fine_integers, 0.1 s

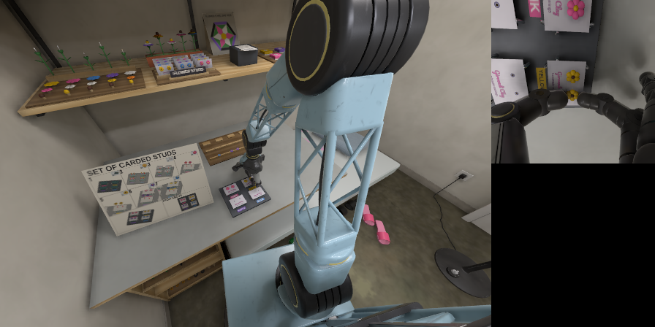R 542 42 813, 6 1 -100, 97 25 6, 11, tips 0 -19 158, 30 102 173, 0 16 160, -30 109 170. Base. Camera 18 186 1496, 67 -15 -72, -22 -98 0
54217,4222,81273,18940,24560,724,1134,0,-1913,15806,3034,10199,17280,0,1551,15995,-3034,10860,16967,0,0,0

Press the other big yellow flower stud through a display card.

54223,4226,80817,18936,24559,729,0,0,-1586,15637,3034,9565,17575,0,935,15775,-3034,10465,17167,10,0,-1
